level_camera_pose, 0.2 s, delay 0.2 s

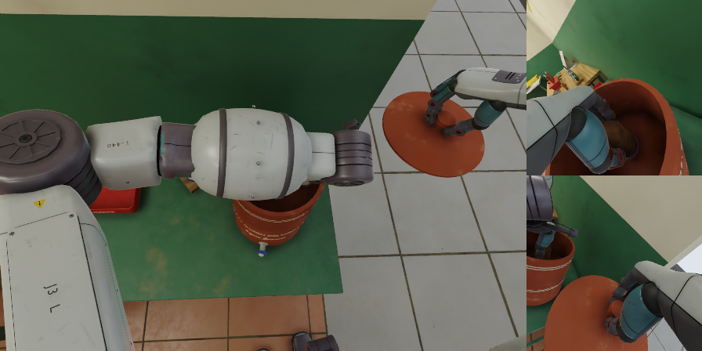R 403 497 359, -4 100 4, -66 -6 75, 18, tips 21 37 153, 30 78 154, 5 75 154. L 59 653 289, 0 100 0, 95 0 -33, 43, tips 20 -25 153, 30 -90 155, 5 -86 154. Camera 925, 4 91 42, 100 -4 0
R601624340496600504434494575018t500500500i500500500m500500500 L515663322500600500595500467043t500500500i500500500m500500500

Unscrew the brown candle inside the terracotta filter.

R601623340496600505434494575004t501514496i500490497m500495498 L515663322500600500595500468030t500499500
